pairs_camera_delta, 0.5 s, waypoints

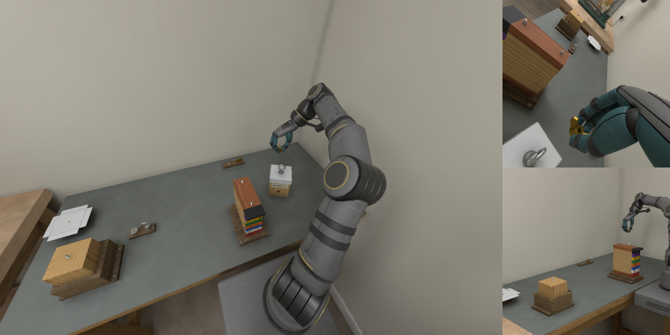R 111 -71 640, 0 72 69, -100 6 -6, 9, tips 13 28 105, 20 50 105, 6 49 105. Base. Camera 631, 0 -72 -69

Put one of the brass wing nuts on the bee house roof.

position x=-1 y=+0 z=-1 grip=-9 thumb thumb_x=+1 thumb_y=+7 thumb_z=-2 index index_x=-1 index_y=-5 index_z=-2 middle middle_x=+0 middle_y=-2 middle_z=-1 | base forward=-31 left=+94 turn_left=+0.0
